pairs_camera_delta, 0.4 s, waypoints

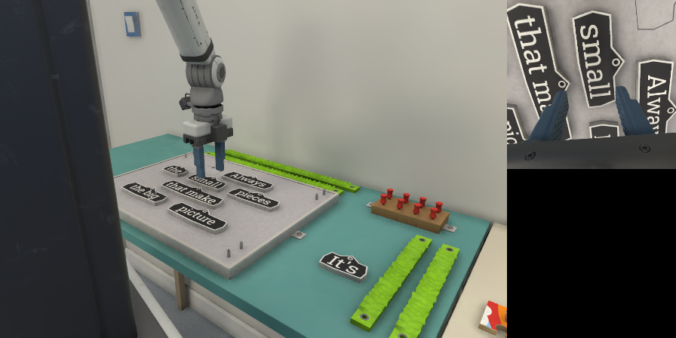R -102 0 868, 0 93 37, 67 -28 69, 49. Base. Camera 1183, 0 -93 -36

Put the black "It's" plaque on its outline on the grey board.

position x=+98 y=+40 z=-109 rotation rx=-0.4 ry=+1.0 rz=+0.2 grip=+7 | base forward=+0 left=+0 turn_left=+0.0
